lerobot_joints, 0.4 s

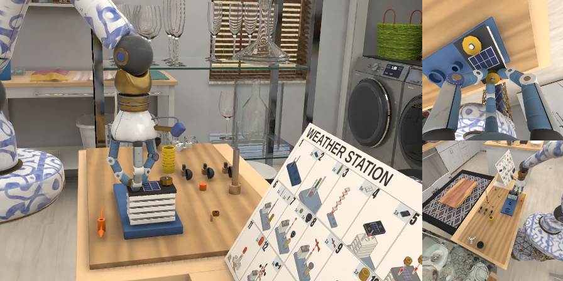R joints 16 19 -23 117 10 47 101, 377 -229 999, -1 1 -100, -83 -55 0, 19, tips 0 -18 146, 15 10 146, -17 4 146. Torso joints 580. Base. Camera 281 -1132 1336, 26 93 -27, 96 -26 3
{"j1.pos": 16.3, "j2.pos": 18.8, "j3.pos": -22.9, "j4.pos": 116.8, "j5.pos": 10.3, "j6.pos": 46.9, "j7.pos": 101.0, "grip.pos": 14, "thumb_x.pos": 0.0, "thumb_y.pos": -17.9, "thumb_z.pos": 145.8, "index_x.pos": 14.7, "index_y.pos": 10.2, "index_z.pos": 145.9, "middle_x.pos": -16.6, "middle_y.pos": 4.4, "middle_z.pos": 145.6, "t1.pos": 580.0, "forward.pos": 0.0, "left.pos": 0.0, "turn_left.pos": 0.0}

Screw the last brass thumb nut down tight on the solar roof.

{"j1.pos": 10.8, "j2.pos": 19.6, "j3.pos": -29.5, "j4.pos": 116.8, "j5.pos": 13.6, "j6.pos": 47.2, "j7.pos": 129.1, "grip.pos": 3, "thumb_x.pos": 0.0, "thumb_y.pos": -3.4, "thumb_z.pos": 139.3, "index_x.pos": -0.8, "index_y.pos": -4.3, "index_z.pos": 135.4, "middle_x.pos": 2.9, "middle_y.pos": 0.0, "middle_z.pos": 136.1, "t1.pos": 580.0, "forward.pos": 0.1, "left.pos": -0.1, "turn_left.pos": 0.0}
